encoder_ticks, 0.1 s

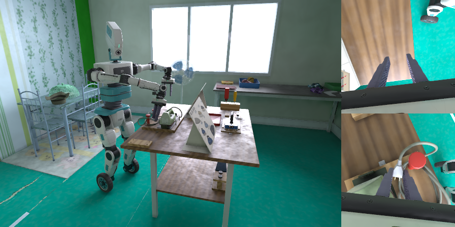R joints 88 -9 -113 40 -90 94 152, 558 -81 84, -2 -42 -91, -98 21 -8, 27. L joints 84 95 -86 118 -90 89 -49, 325 451 147, -1 0 -100, -95 -31 1, 46. Torso joints 389. Base. Camera 1569 -1360 679, -53 79 -32, 83 56 0
3048,1943,767,2505,1026,3114,3778,27,3000,3125,1074,3392,1021,3056,1495,46,389,0,0,2048

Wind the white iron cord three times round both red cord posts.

3080,2033,791,2601,1037,3083,3746,0,3000,3125,1075,3393,1021,3057,1496,46,389,0,0,2048
